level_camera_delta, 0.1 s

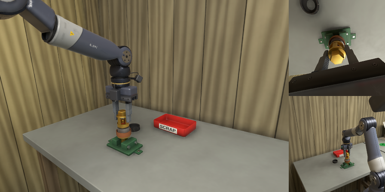R -89 252 623, -1 100 -1, 86 0 -51, 44. Base. Camera 374, -1 27 96, 100 3 0

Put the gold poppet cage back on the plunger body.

R499500500500465499515
